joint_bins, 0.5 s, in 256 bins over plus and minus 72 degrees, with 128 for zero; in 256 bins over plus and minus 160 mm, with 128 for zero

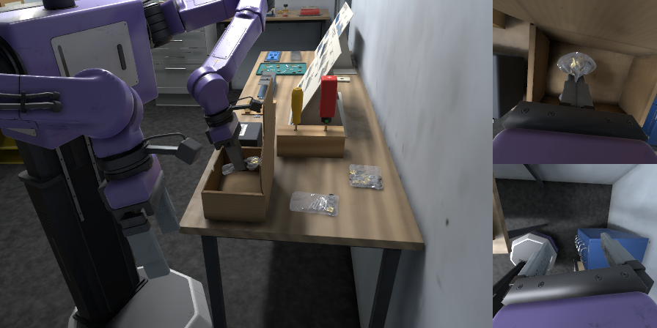R joints 130 62 47 120 68 79 0, 485 -260 170, 25 0 -97, 51 -85 13, 94. L joints 110 38 52 134 -90 -82 -38, 384 137 65, 29 11 -95, 33 -94 -1, 5. Torso joints 748. Base. Camera 791 -543 530, -43 75 -51, 88 47 -5

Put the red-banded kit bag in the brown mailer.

128 128 128 128 128 128 128 255 122 125 125 123 120 132 129 151 128 128 128 128
